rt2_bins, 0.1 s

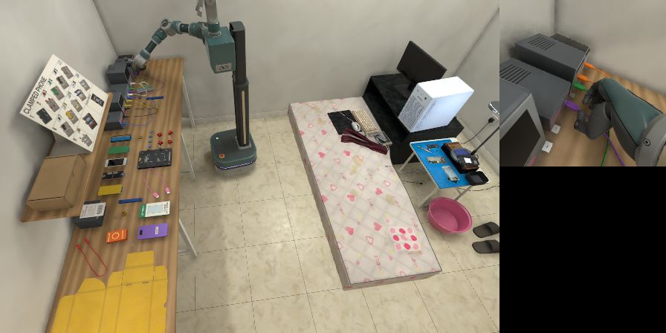R 647 -433 28, 34 -11 -94, -12 -99 7, 6, tips 18 32 106, 18 63 108, 7 44 74, -10 39 65, -22 40 59. Base. Camera 262 1647 1305, -15 -58 -80, -97 26 -1

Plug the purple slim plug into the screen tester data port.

0 128 128 126 132 131 128 236 128 128 128 128 128 128 128 128 128 128 128 128 128 128 128 128 128 128
